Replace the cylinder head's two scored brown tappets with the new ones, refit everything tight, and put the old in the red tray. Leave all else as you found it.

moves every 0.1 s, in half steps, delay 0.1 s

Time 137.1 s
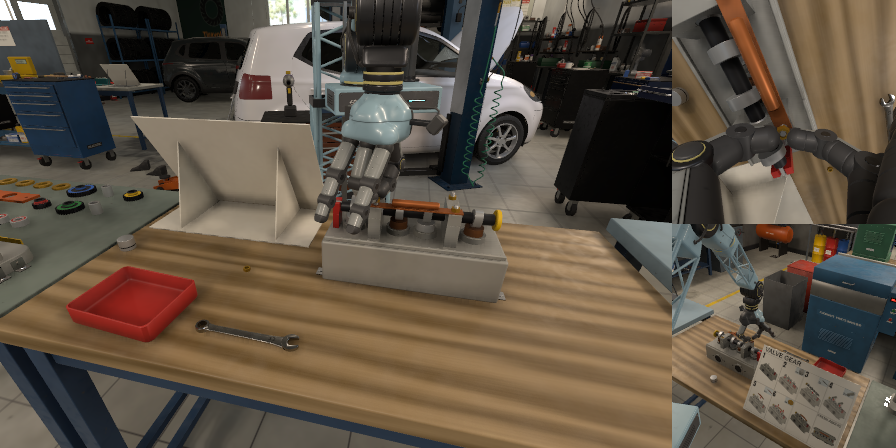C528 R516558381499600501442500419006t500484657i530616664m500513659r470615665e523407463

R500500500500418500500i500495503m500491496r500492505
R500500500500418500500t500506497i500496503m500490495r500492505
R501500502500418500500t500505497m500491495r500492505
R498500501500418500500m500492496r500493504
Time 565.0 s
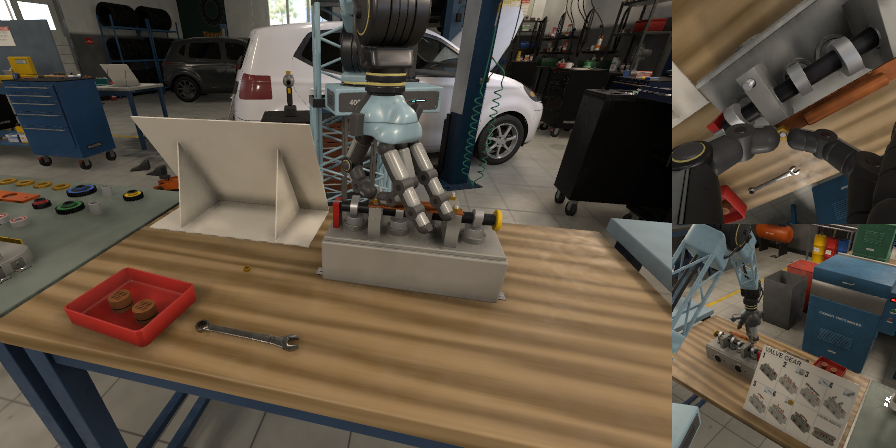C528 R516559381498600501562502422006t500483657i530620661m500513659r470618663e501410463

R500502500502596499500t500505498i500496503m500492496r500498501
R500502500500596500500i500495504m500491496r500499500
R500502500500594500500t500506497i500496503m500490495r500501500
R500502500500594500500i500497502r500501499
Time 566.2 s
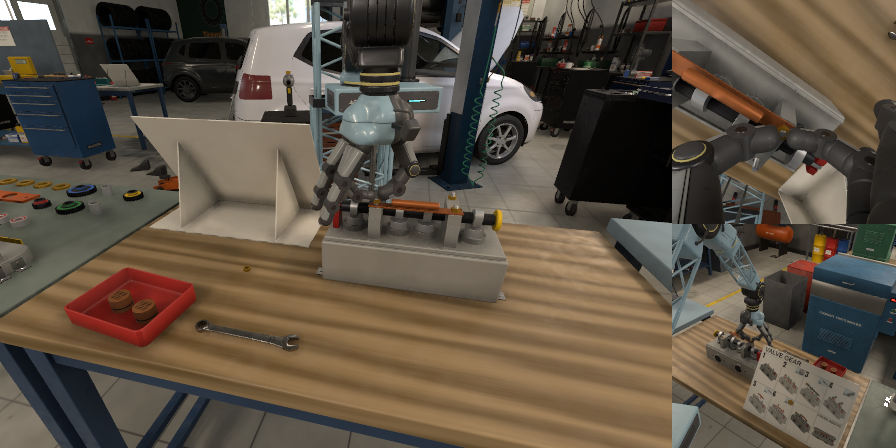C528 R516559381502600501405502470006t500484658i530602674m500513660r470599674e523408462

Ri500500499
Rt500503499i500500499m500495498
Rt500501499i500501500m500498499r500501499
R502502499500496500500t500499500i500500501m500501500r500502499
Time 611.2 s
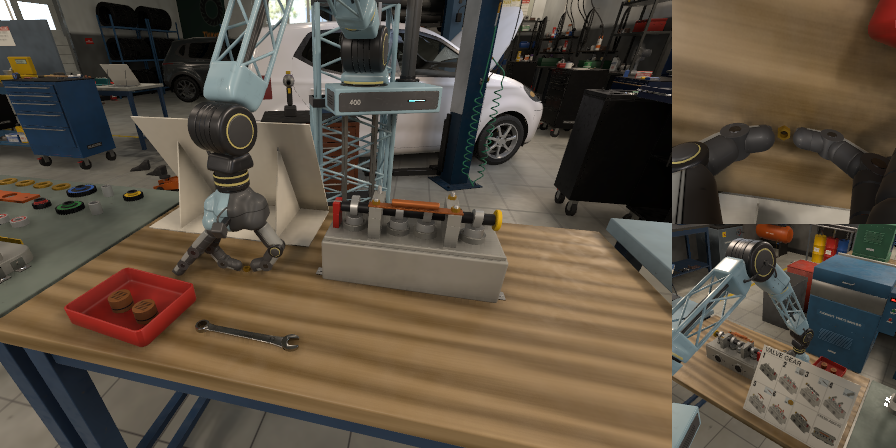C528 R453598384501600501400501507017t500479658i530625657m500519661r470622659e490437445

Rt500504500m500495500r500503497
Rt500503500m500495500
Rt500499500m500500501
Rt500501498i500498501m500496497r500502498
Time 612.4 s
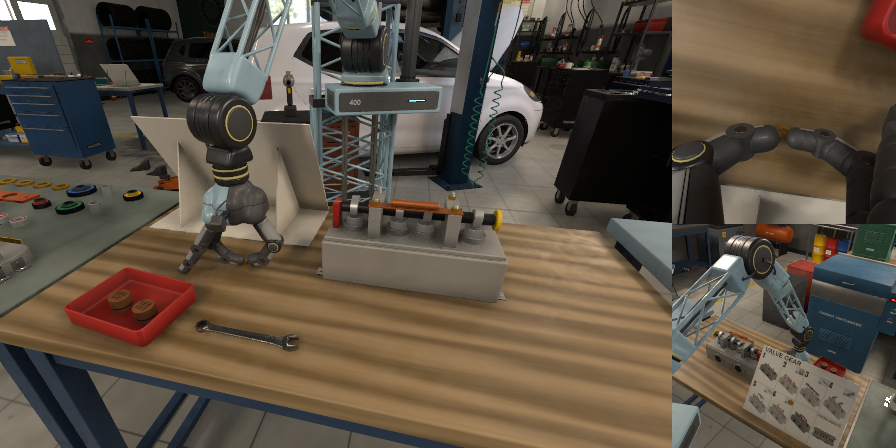C528 R453594384501600501400500507006t500483658i530614666m500512660r470615665e491434446

R500484500t500507497i500501499m500490495r500502498
hold
Rt500508496i500499500m500488494r500499501
Rt500508495m500488493r500495504
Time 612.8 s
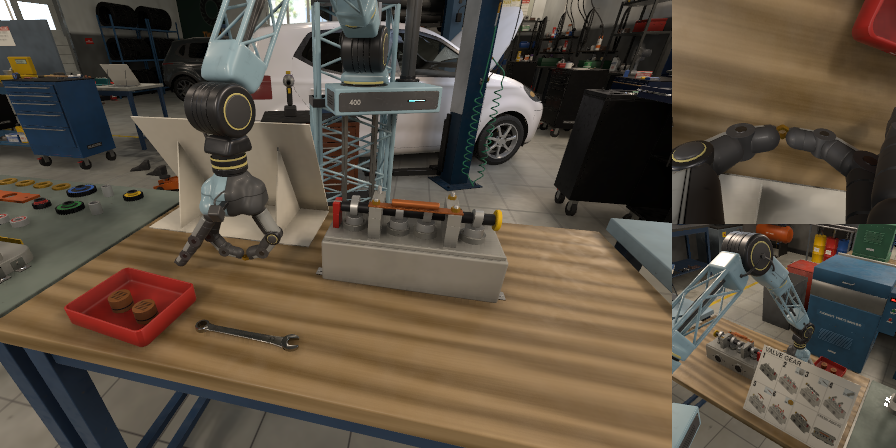C528 R454591385501600501400501507005t500483658i530615665m500512660r470616664e491432447

R500498500t500509495i500501499m500486493r500495504
R501484502m500486492r500499501
R504470502500498500500
R508458501500496500500t500510494i500503498m500484491r500500499
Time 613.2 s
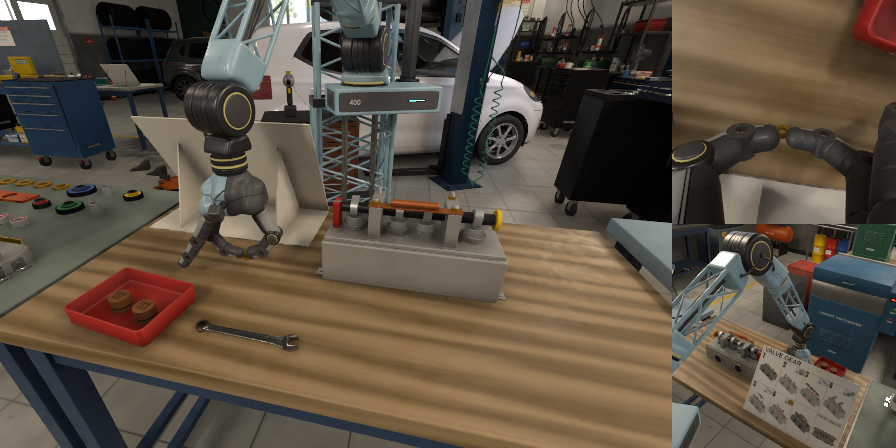C528 R454590385501600501400501507005t500483659i530610669m500512661r470613667e491431448

R513456502500494500500
R518454503500492500500t500511493i500502498m500483490r500499501e508466522
R522454505500490500500
R528456505502488499500t500512492i500499500m500482488r500503498
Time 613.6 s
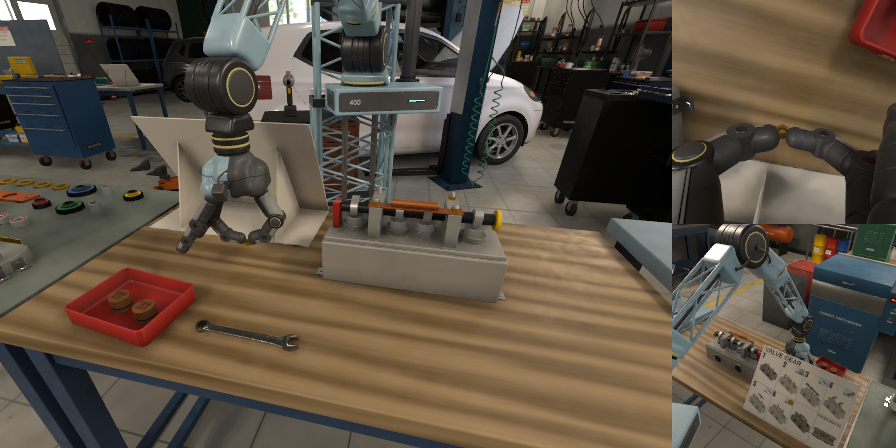C528 R455582385500600500400500504005t500483659i530612667m500512661r470609669e494425452

R534458505502486499500i500494504m500481488r500501499
R539460506500484500500t500513492i500492505
R543462508500482500500i500492505m500480487r500499500
R551462507501480502500t500514491m500479486r500496502
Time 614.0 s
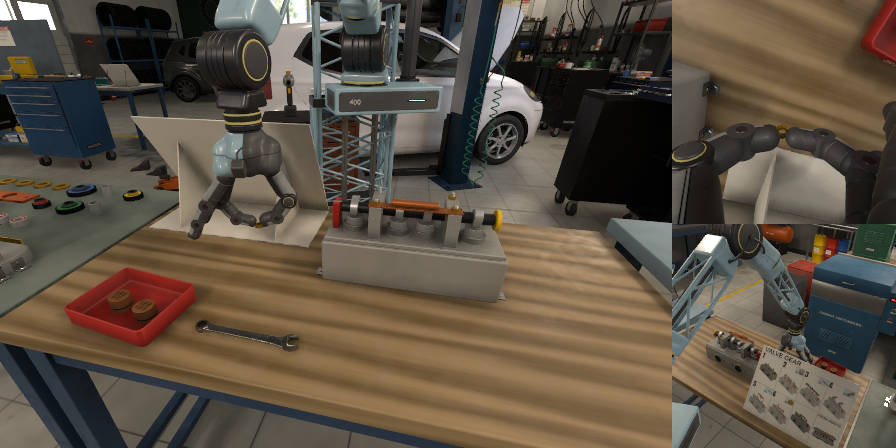C528 R463572386501600500400501494005t500483659i530607670m500512661r470610669e497418456

R555464508503478500500i500496502r500494504
R560464509502476499500i500496502m500478486r500492505
R564466511500472500500
R570468511500470500500i500496502r500497501
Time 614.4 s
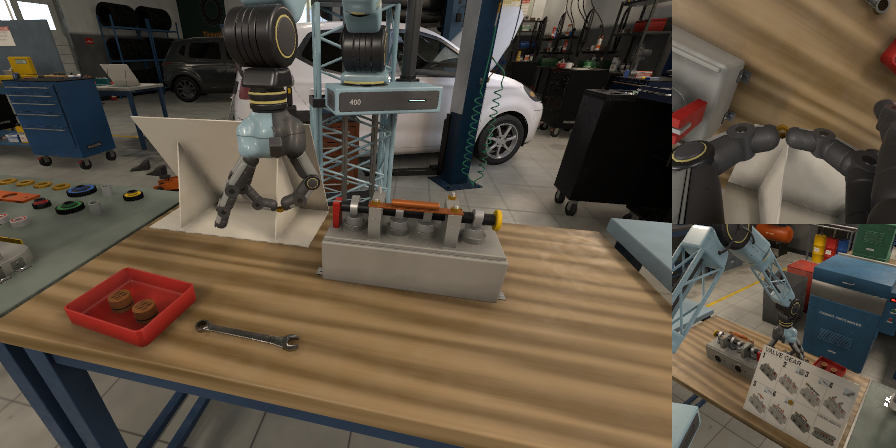C528 R473565388500600501402501478005t500483659i530601674m500512661r470605672e503411461

R577468513500468500500r500498501
R590468515502464499500i500497501r500498501
R602464518502458499500r500496502
R609462517500456500500i500498501r500498501
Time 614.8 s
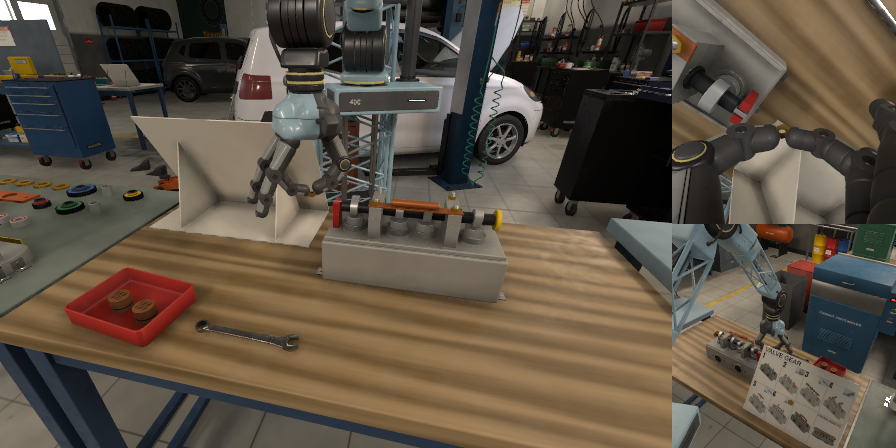C528 R487559390500600500409500460005t500483659i530598675m500512661r470601674e509404467

R605462518500456500500
R590470515502462499500t500515490r500498500
R573480511502470499500e516488518
R553494507502478499500e508496509
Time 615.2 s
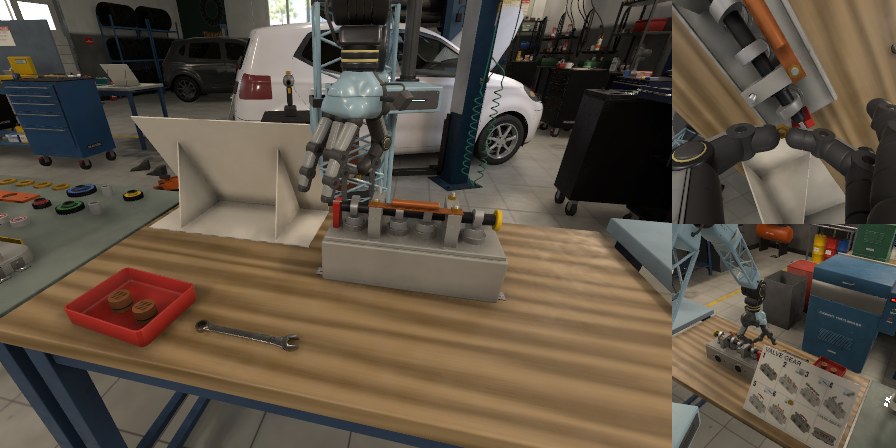C528 R510551394500600500427500431005t500483659i530595676m500512661r470598675e517398474

R539502506500482500500i500499500r500498501e507500502
R525510505500490500500
R514516504502494499500
R506512500
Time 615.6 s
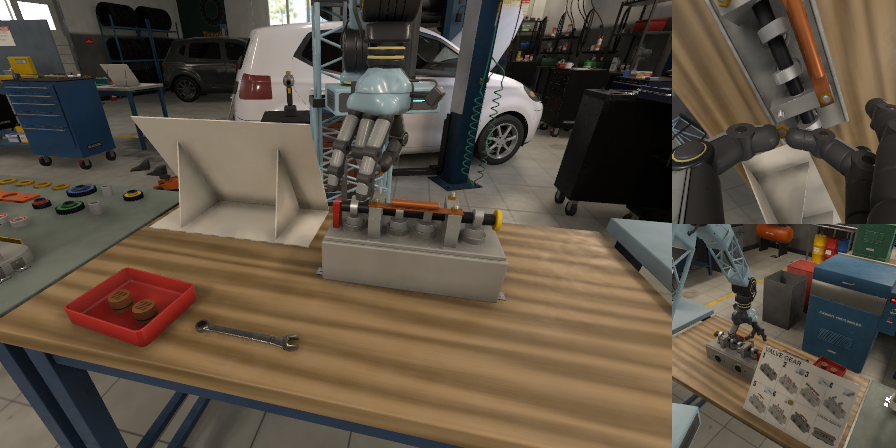C528 R519550395500600501437500423005t500483659i530594677m500512661r470595676e519398475

hold
R500500500
hold
hold
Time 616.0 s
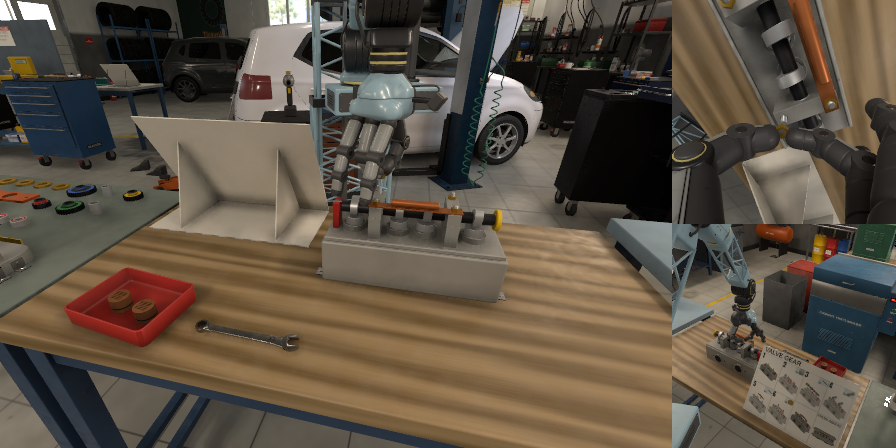C528 R520552395500600501438501422005t500483659i530594677m500512661r470594676e519398474

hold
R500506500498500501500
R497514500
R497518500
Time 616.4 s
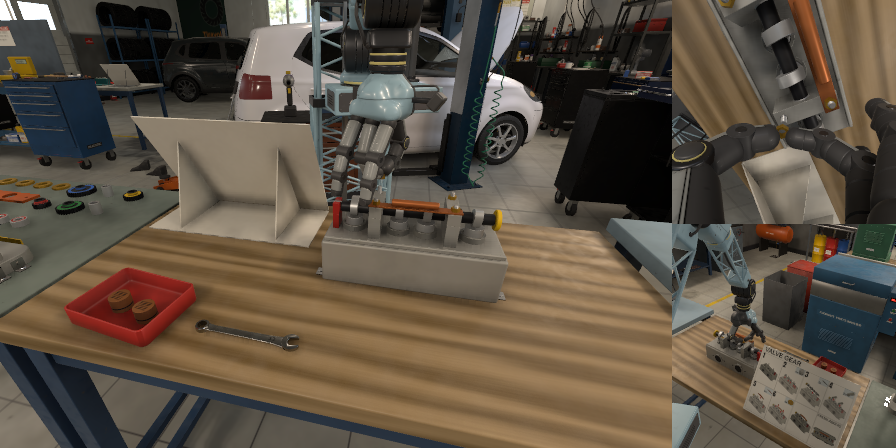C528 R520553395500600501438501422005t500483659i530594676m500512661r470594676e519399474

R497518500501498502500
R498512501500486503500
R500508500498474501500
R500506500500468500500
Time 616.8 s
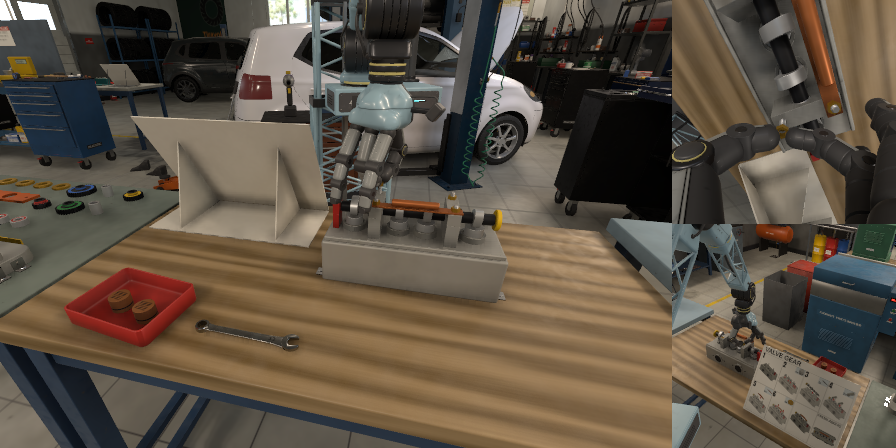C528 R519556395499600501441500419005t500483659i530594676m500512661r470594676e519400472

R500506500500468500500
R500506500500480500500
hold
R500500500
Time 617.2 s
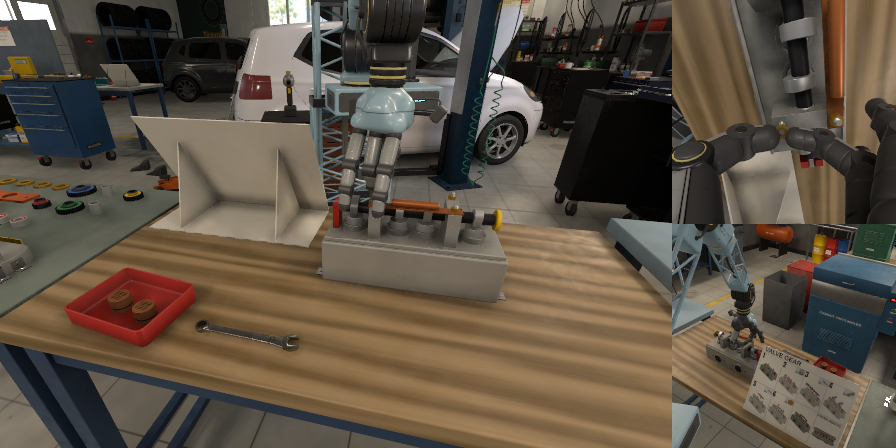C528 R519557395499600501458500409005t500483659i530594676m500512661r470594676e517401471

hold
hold
R500502500
R500506500
R500510500
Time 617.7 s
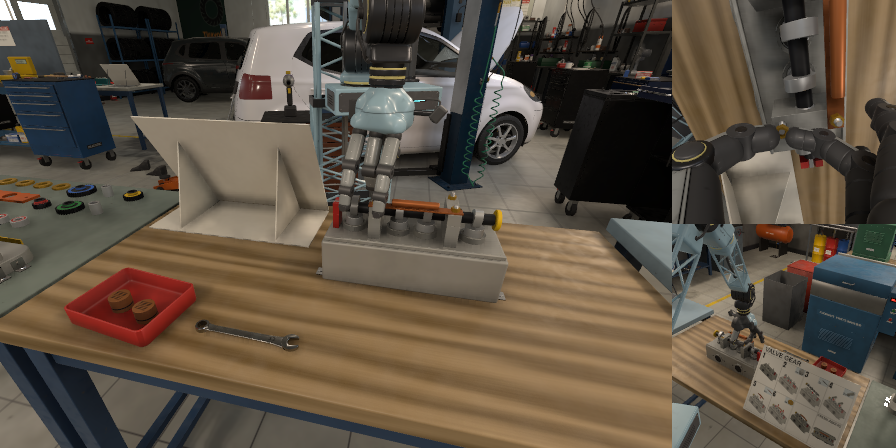C528 R519558395499600501458500409005t500483659i530594676m500512661r470594676e517401471

R500510500
R498506501500504500500
R498506501500508500500
R498506501500518500500
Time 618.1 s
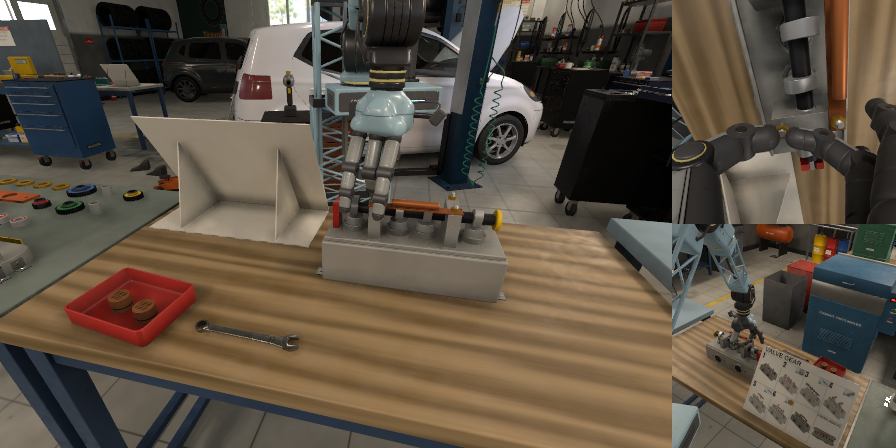C528 R519559395499600501457500410005t500483659i530594676m500512661r470594676e517401470

R498506501500526500500
R498506501500540500500
R498506501500554500500
R498506501500568500500
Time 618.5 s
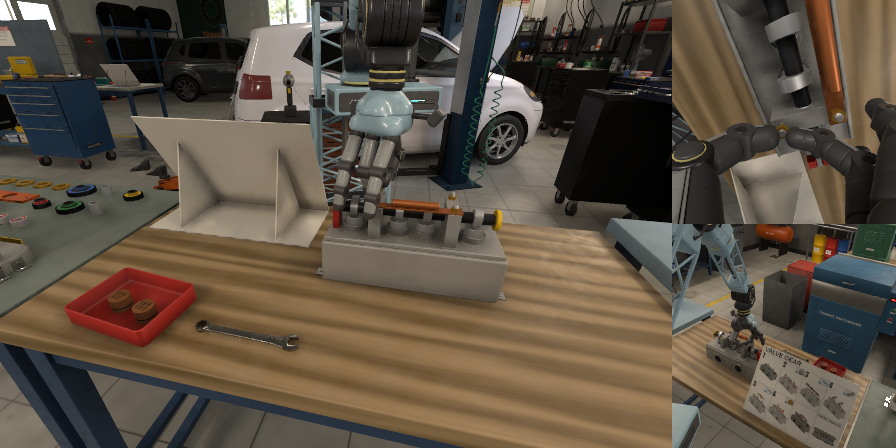C528 R519559395499600501446500416005t500483659i530594676m500512661r470594676e519401470

R498506501500578500500
R498506501502582499500
R498506501502582499500
R498506501501582502500e530504495
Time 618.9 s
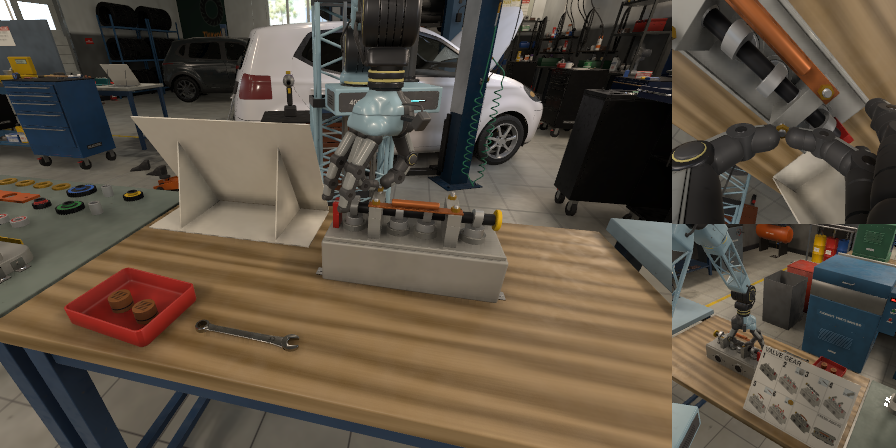C528 R519559395500600501409500458005t500484659i530594676m500512661r470594676e525401470

R498506501501582502500
R498506501500582500500
R498506501500584500500
R498506501500584500500
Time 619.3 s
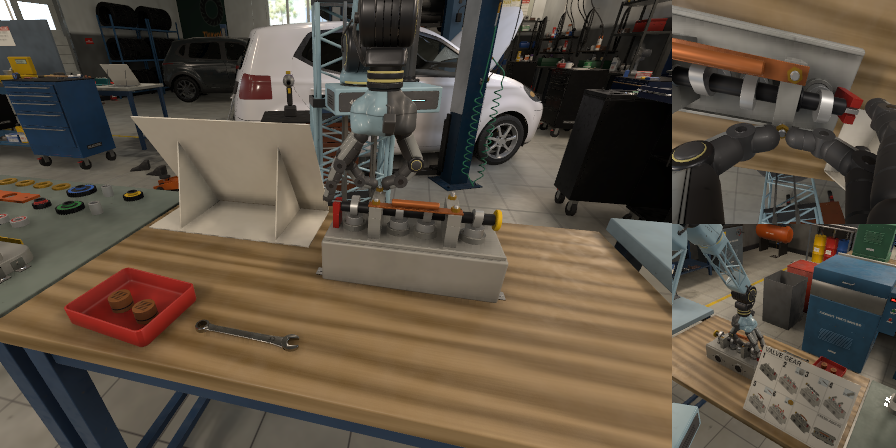C528 R519559396500600501401500514005t500483659i530594676m500512661r470594676e531402470

R500506500502582499500
R500506500502582499500
R500506500501576502500
R499506498501550502500
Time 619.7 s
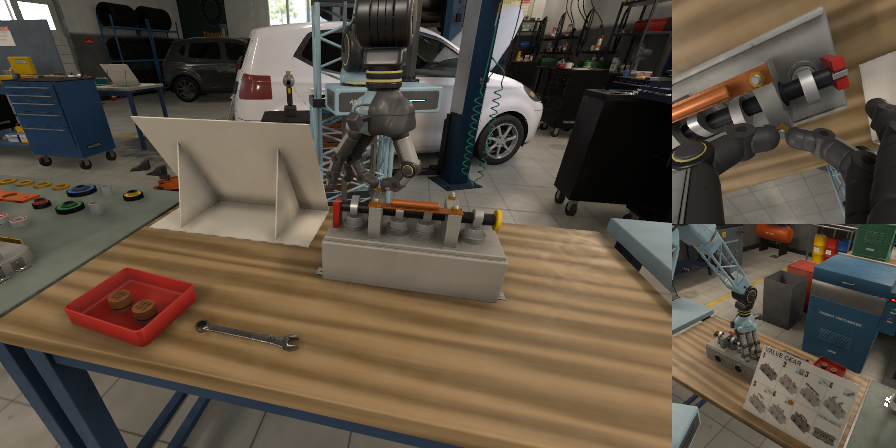C528 R520558396502600501425501567005t500483659i530594676m500512661r470594676e539403470

hold
R497506500500504500500
hold
hold
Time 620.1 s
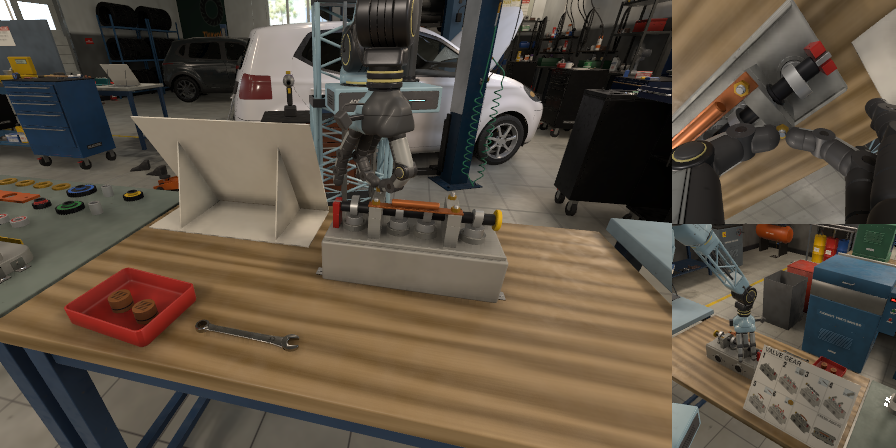C528 R520558396501600501442500581005t500483659i530594676m500512661r470594676e542403470

Rt500511493m500483490
R497506500502498499500t500504498m500494497
R497506500500494500500t500499500m500500501
R497506500500484500500m500501500
R499506498500454500500t500499500
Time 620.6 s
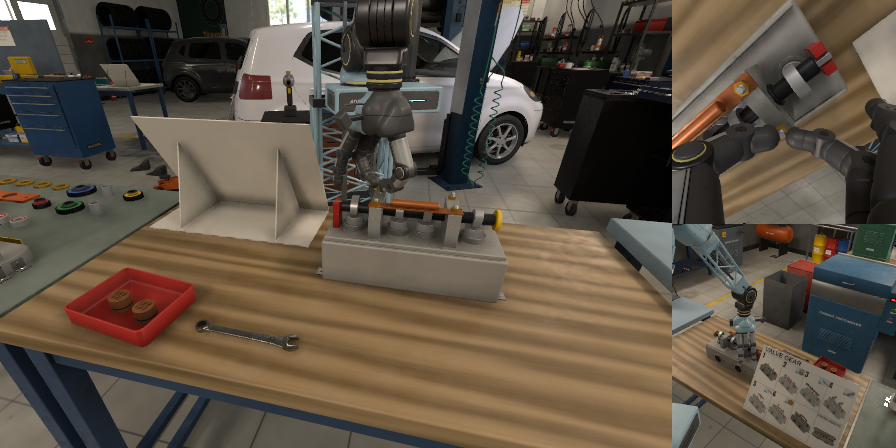C528 R520558396501600501441500581005t500483659i530594676m500512661r470594676e542403470

R499504498500424500500t500498500m500502500
R498504501500408500500t500496500m500504500
R500502500500404500500t500495500m500505500
R500500500500404500500t500495500
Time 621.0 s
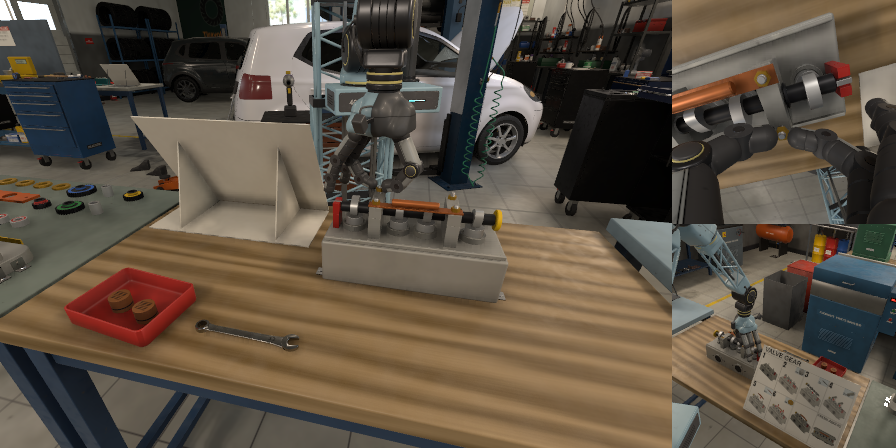C528 R519559396501600501411500546010t500481658i530594676m500514661r470594676e536403470

R499498498498406501500t500498500i500504498m500502500r500504498
R500498500498406501500t500502500i500516492r500516492
R502500499500406500500t500503500i500517491m500499500r500517491e453496501
R502500499500406500500t500503500i500516490r500516490
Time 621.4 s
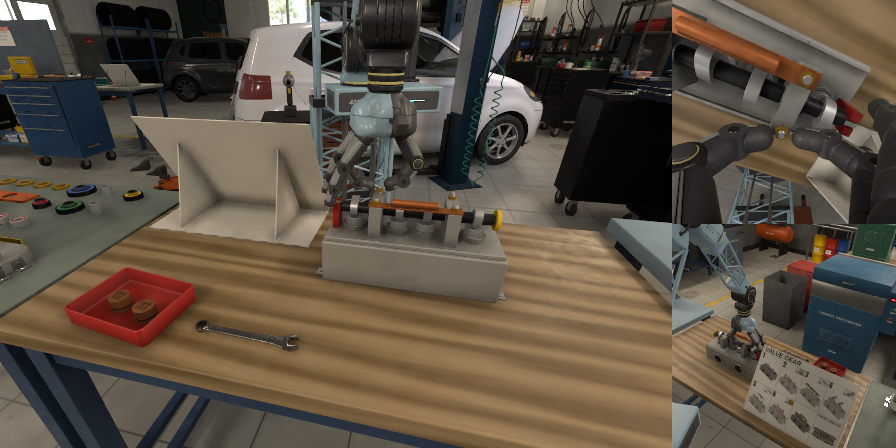C528 R519559396499600501402499479017t500477658i530600674m500518661r470600674e529402470

R499500498500406500500i500514490r500513490
R501500502500406500500i500513490r500512490
R501500502500412500500r500509493
R500500500500444500500i500504496
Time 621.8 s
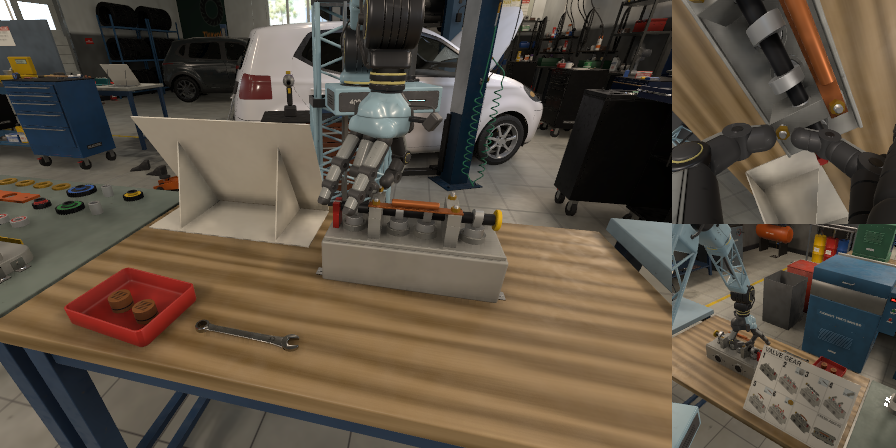C528 R520559395498600501437500422014t500480658i530620661m500517660r470619661e520401470

Rr500502498
Ri500502498
Ri500503497r500501499
Rt500502500m500498500r500503497
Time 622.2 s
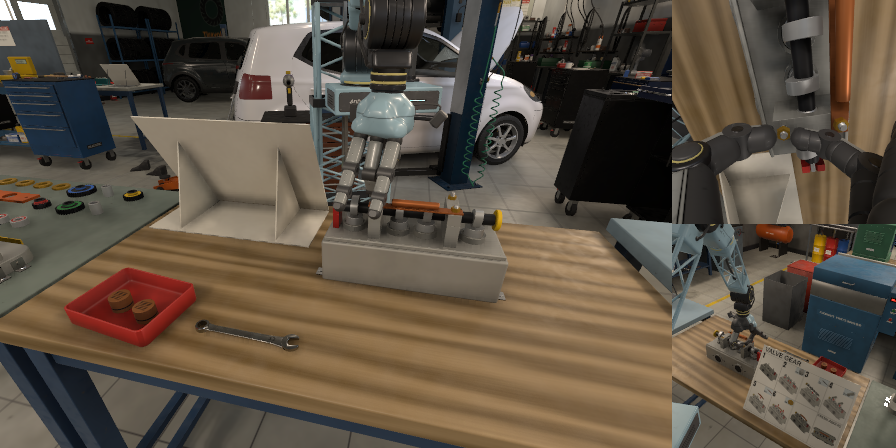C528 R520559395498600501459500409014t500480658i530621660m500517660r470622660e517401470

Rt500505500m500496500
Rt500504498i500503498m500494497r500502498
Rt500501500i500504496m500498500r500504497
R500500500500502500500t500501498i500503497m500496498
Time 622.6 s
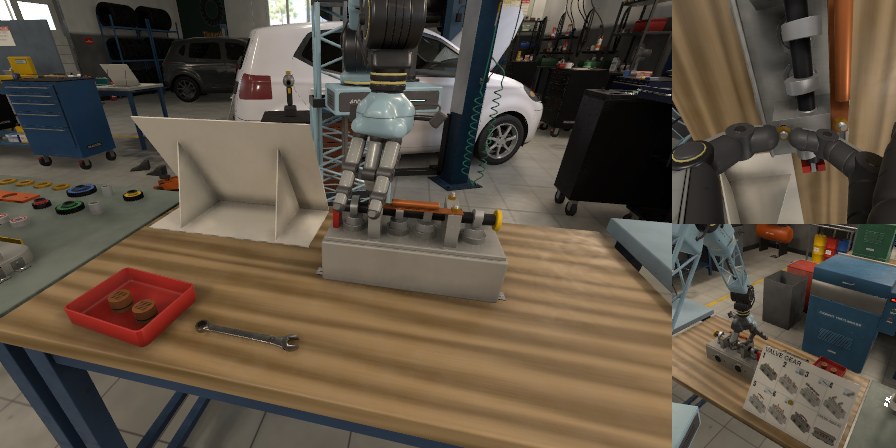C528 R520559395498600501458500409008t500483658i530621660m500514660r470621661e517401470

R500500500500506500500t500502498i500498502m500495498r500501499
R500500500500516500500i500494505r500497502
R498500501500544500500t500502499r500495504
R498502501502574499500r500494505
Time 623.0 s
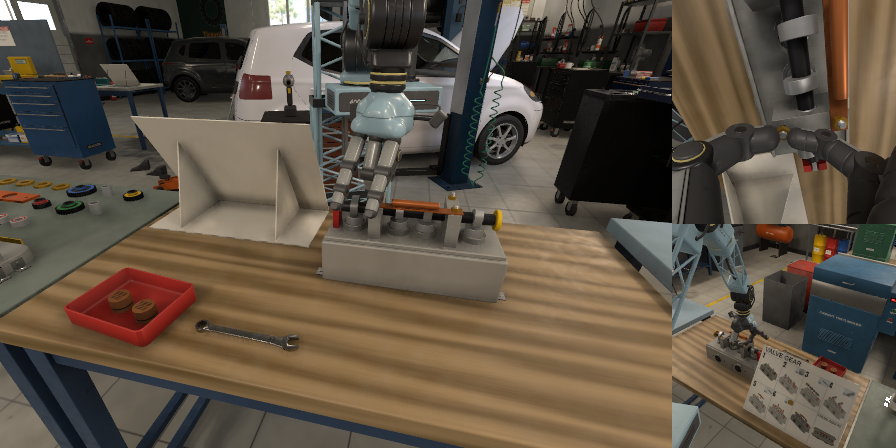C528 R520559395498600501453500411007t500483657i530621660m500513660r470622659e518401470

R501502502502592499500t500503499i500495503r500493505
R500502500500596500500i500494504m500495498r500493505
R500502500500596500500t500504499i500493505m500494498r500494504
R500502500500594500500t500504498i500494504m500493497r500493505e534504500
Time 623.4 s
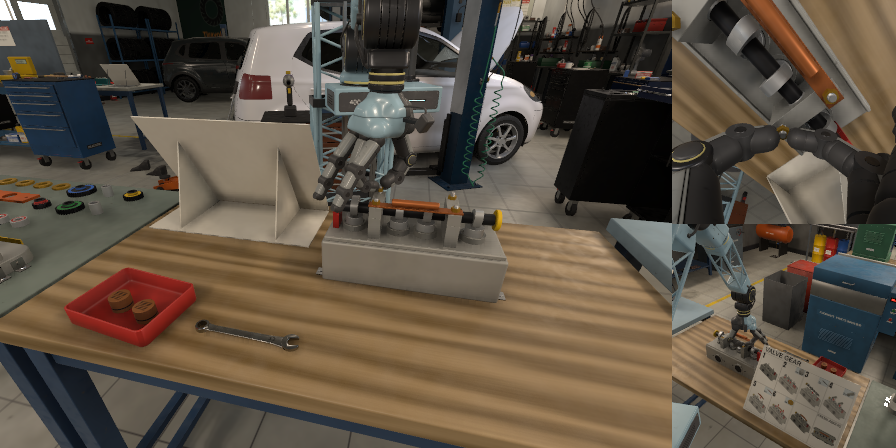C528 R519559395499600502412500453006t500483657i530614665m500513659r470614665e525402470

R500502500500594500500t500505498i500493505m500492496r500492505
R500502500500594500500i500492505m500491496r500492505
R500502500502596499500t500506498i500492505r500493504
R499504498502596499500i500493504m500492496r500493504
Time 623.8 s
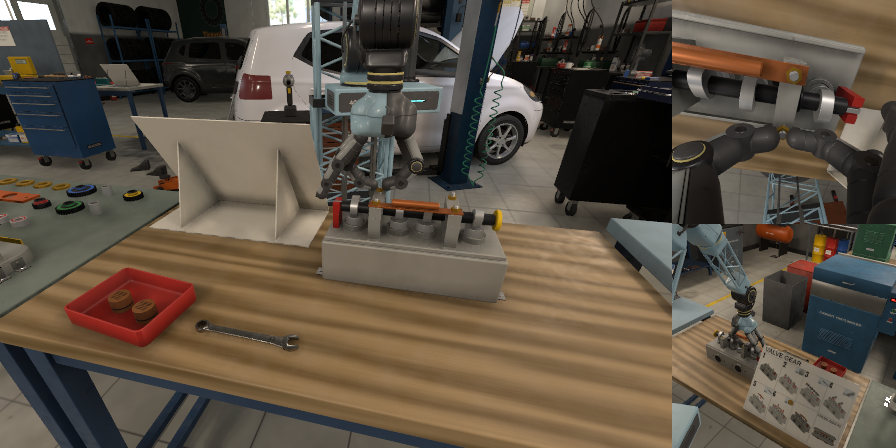C528 R519559396500600501402500518006t500483657i530606671m500513660r470605671e532402470

R499504498501594502500t500505497i500495503r500494503
R499504498501588502500t500505498i500496502m500493497r500495502
R499504498500558500500t500504498r500496502
Rr500497501
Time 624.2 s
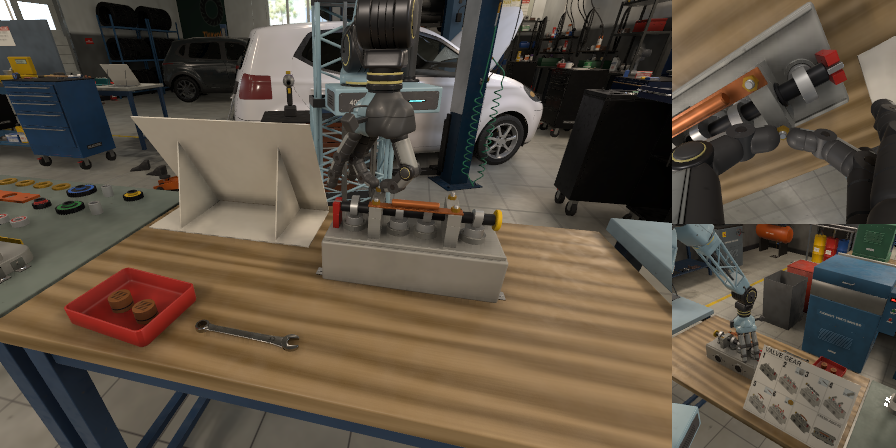C528 R520559396501600501434500575006t500484658i530599675m500513660r470598675e541404470

Ri500498501m500494497
R499504498
Rt500503499m500495498
Rt500501500i500501500m500498500
Rt500499500m500500501
R499504498500492500500m500501500
R499504498500480500500t500498500
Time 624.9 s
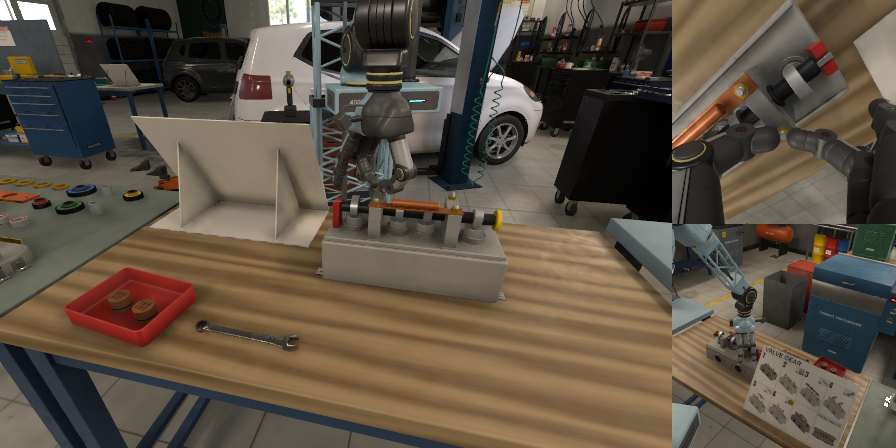C528 R520559396501600500442501582006t500484657i530598676m500513660r470595676e542404470

R500502500500452500500t500498500m500502500
R500500500500424500500t500497500m500502500
R500500500500408500500m500502500
R500500500500404500500t500499500e455494499
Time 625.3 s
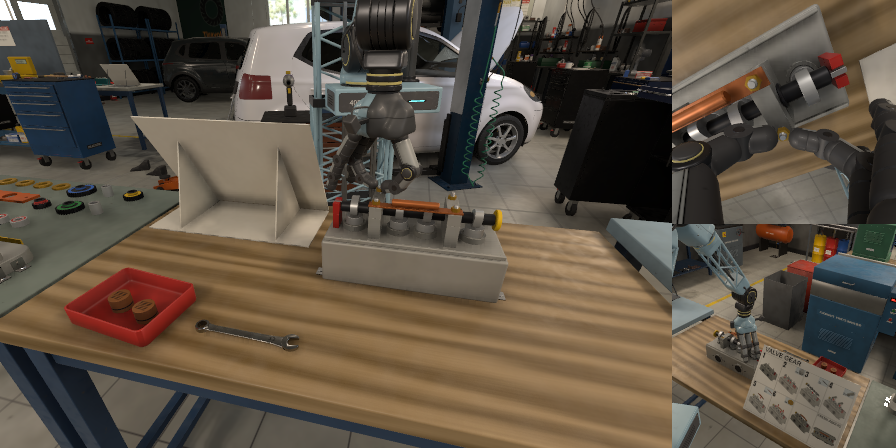C528 R520559395501600501425500566010t500482657i530598676m500515660r470595676e538403469

R500500500498404501500i500511493r500512494
R500498500498406501500i500518489r500520489
R500498500500406500500i500519488r500520488
R500498500500406500500i500513491r500517488
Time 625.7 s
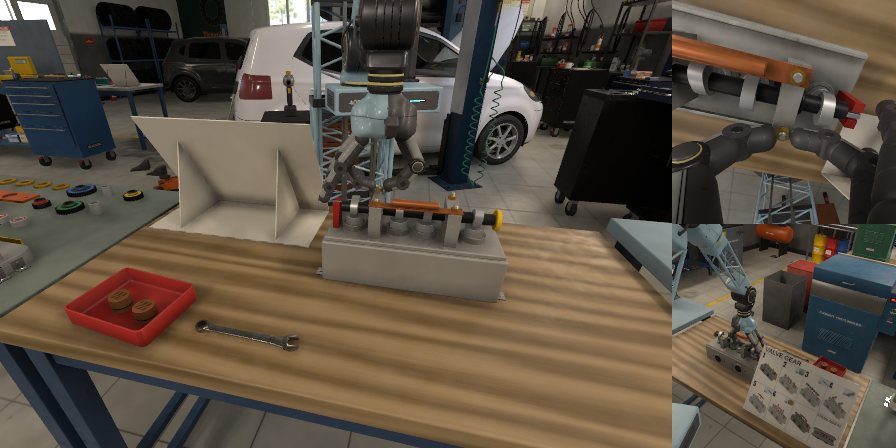C528 R519560395500600501400500496013t500480657i530607670m500516660r470605671e530402470

R500500500500406500500i500506495r500511491
R501500502500406500500i500505496r500507494
R500500500500406500500i500505495r500504497e453500501
R500500500500412500500i500504496
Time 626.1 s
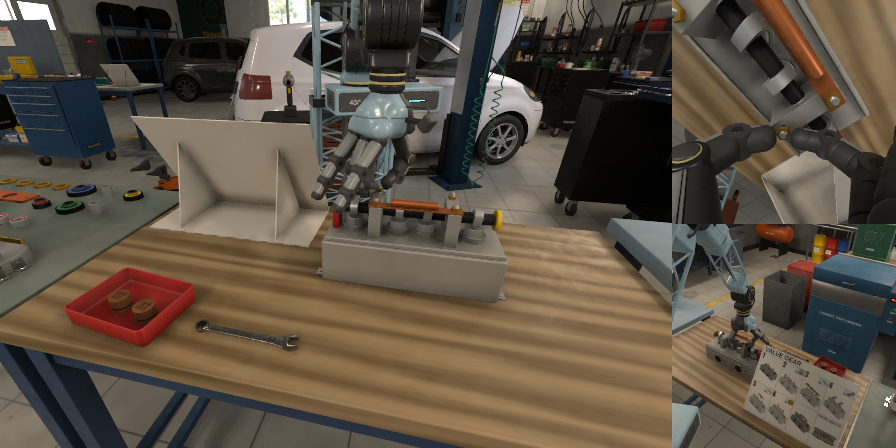C528 R520560395499600501425500434013t500480657i530620661m500516660r470622659e523402470

R498500501500444500500i500503497
hold
hold
hold
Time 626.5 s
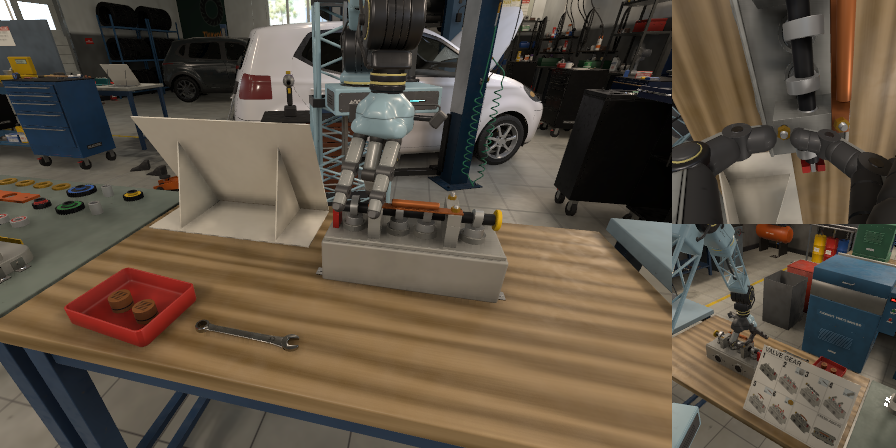C528 R520560396498600501459500409013t500480657i530624657m500516660r470625657e517402470

Rt500502500m500499500
Rt500505500m500496500
Rt500503499i500499501m500495498r500499501
R500500500500502500500t500500501i500501500m500500501r500500499
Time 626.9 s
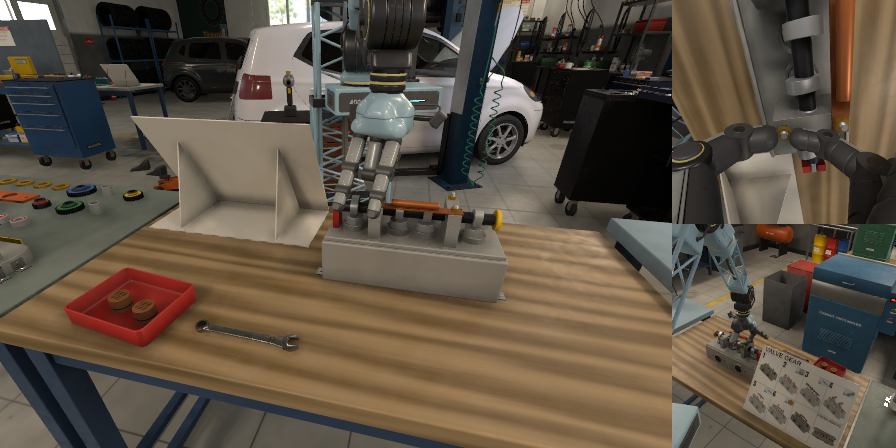C528 R520560395498600501458500409009t500483657i530624657m500515660r470624657e517402470

R500500500500506500500t500499500m500499500
R500500500500516500500t500502499i500497503m500496498r500499501
R500500500500546500500r500499500
R500500500500576500500i500497503r500499500
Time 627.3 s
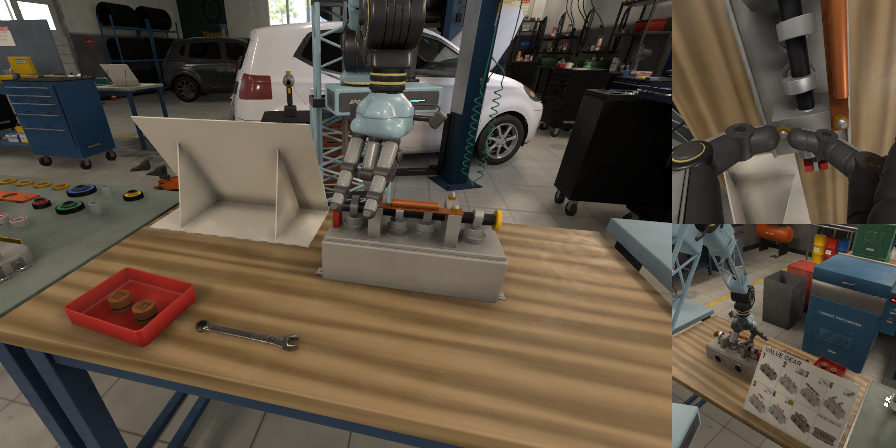C528 R519560395498600501451500413007t500483657i530623659m500514659r470621661e517402470

R500500500500592500500i500497502m500496499r500499501
R500502500500594500500r500496504
R500502500500594500500i500498502r500495504
R500502500500594500500t500503498i500494504m500495498r500498501
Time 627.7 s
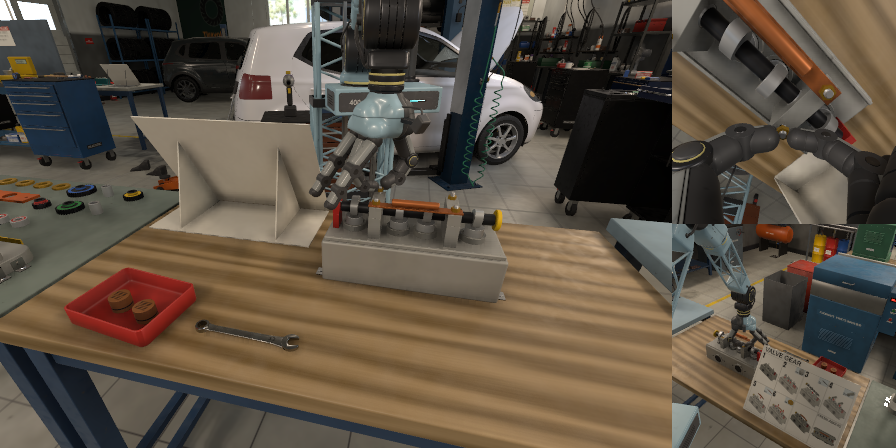C528 R519559395499600502408500460007t500483657i530619662m500513659r470618663e525402470

R500502500502594499500i500494505r500499500e533504498
R500502500502594499500t500504499r500496502
R499502498500594500500t500504498i500495503m500494497r500492505
R500502497500594500500t500505498i500498501m500493497
